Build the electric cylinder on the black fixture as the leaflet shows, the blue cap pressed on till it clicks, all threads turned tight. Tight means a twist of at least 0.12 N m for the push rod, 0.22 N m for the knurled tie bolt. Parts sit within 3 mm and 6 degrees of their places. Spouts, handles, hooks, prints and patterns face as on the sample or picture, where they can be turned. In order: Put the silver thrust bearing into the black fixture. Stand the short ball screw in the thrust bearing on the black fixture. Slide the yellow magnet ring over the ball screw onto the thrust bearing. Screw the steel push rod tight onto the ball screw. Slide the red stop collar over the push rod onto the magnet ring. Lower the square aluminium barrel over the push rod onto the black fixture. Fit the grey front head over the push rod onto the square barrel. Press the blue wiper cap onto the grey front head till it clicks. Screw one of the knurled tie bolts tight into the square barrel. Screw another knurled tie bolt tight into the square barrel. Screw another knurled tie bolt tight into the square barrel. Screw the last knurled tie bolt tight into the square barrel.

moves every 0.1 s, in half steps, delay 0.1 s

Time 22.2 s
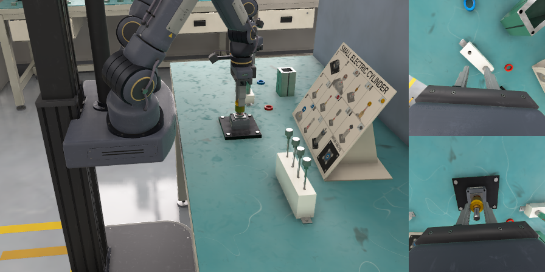C529 R526649573500600500486500599030e497533527 L536645639500600500574500433036e478533642

L501500488
L501502474
L502504455
L504508446
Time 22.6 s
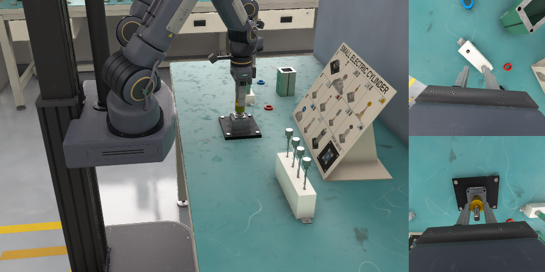C529 R525649573500600500486500599030e497533527 L536645636500600500574500433036e479533641

L502516455
L500522476
L500528490
L500534497
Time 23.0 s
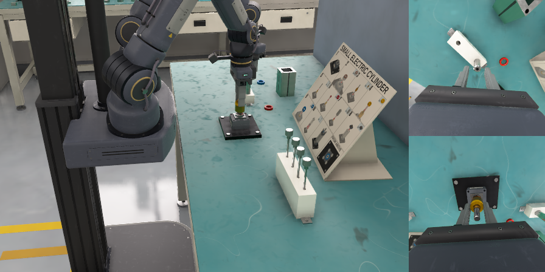C529 R525649573500600500486500599030e497533527 L537649628500600500574500433036e482534638

L500532500
R498500499500500500514 L497524500501500498464
L497514500
hold
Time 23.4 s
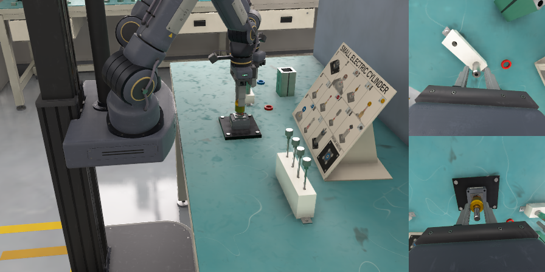C529 R525649573500600500486500599030e497533527 L537655627500600500574500433036e487537637

L498500499
hold
hold
hold
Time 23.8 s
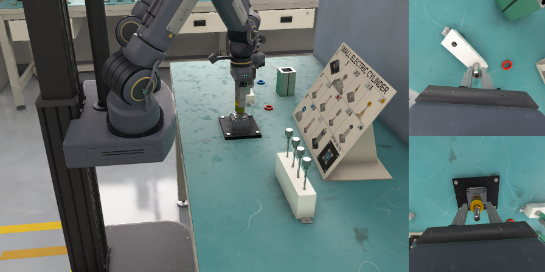C529 R525649573500600500486500599044e497533527 L537656628501600500574500433019e487537637

hold
R498484499
R498466499 L498496499
R498438499 L498486499
R500416497500498500491 L500472497
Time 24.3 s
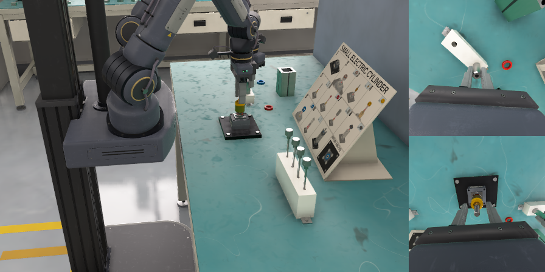C529 R525644573500600500486500599044e495532525 L537656628500600500574500433019e487537637

R500412493500494500500 L498456496500498500500
R504426481500484500500 L497444493500494500500
R514454453500468500500 L496440482500488500500
R526474423500452500500 L492438467500480500500
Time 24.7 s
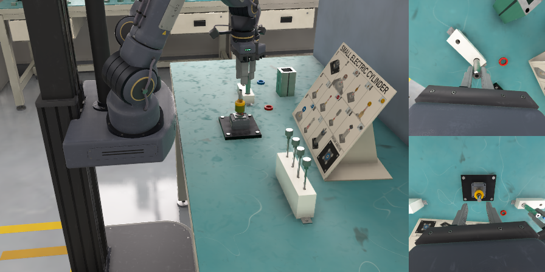C529 R527627570500600500477500597036e489527517 L537646627501600500576500435019e482534637

R531488402500440500500 L488444452500474500500
R534492394500430500500 L486446436500470500500
R534494394500426500500 L483452424500466500500
R534494394500422500500 L481456420500462500500
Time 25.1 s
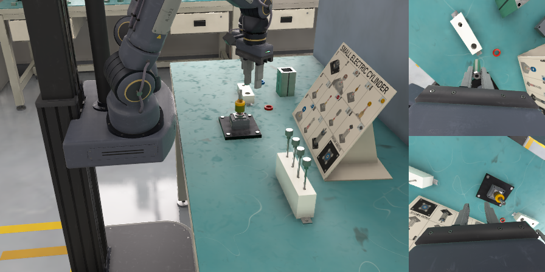C529 R534625549500600500436500577035e486526503 L535635615501600500588500452019e475528632

R534496394498420499500 L478458418499460502500
R535496395498420499500 L479460416499460502500
R534494397498422499500 L481460416500460500500e490490473
R533494396500424500500 L480460414500460500500
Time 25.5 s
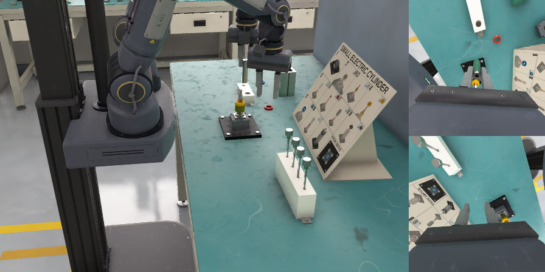C529 R541624527500600500405500530035e483527491 L531626598500600500598500479019e471525625

R533494396500428500500 L480462417498464499500
R533496398498436499500 L480468422498468499500
R529504415498450499500 L483478431500472500500
R522514435500464500500 L486488441500478500500
